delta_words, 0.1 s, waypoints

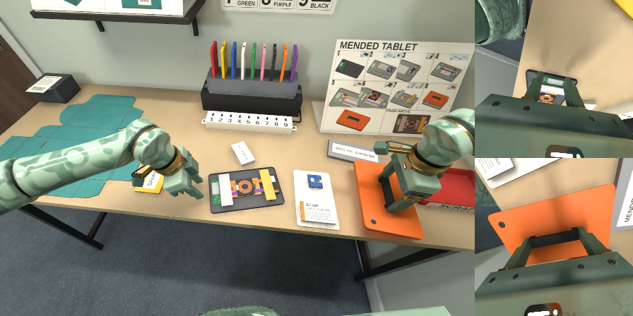R 390 469 261, 0 100 1, 21 -1 98, 89. L -108 491 287, 35 94 5, -14 0 99, 40. Base. Head -4 52. Camera 536, 0 78 62, 100 0 0

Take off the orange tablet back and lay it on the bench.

R right 31 down 21 near 4 tipnear 1 ccw 6 close 10 L right 0 B500501500 E505500
